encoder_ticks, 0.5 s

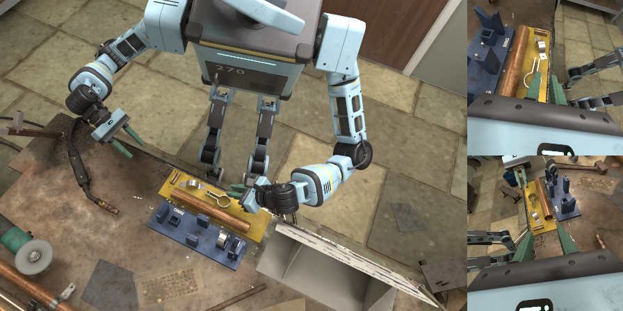R joints 15 44 18 123 -84 80 -53, 390 -293 164, 28 78 -57, 94 -33 0, 47. L joints 60 29 -46 98 -90 77 -64, 423 34 81, -25 -75 -61, -95 32 0, 19. Torso joints 402. Base. Camera 949 58 1148, -53 -4 -85, -19 98 8
2218,2550,2254,3444,1094,2957,1443,47,2730,2374,1522,3168,1020,2922,1318,19,402,0,0,2048

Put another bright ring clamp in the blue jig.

2218,2550,2254,3444,1094,2957,1444,47,2705,2344,1498,3110,992,2885,1271,19,402,0,0,2048
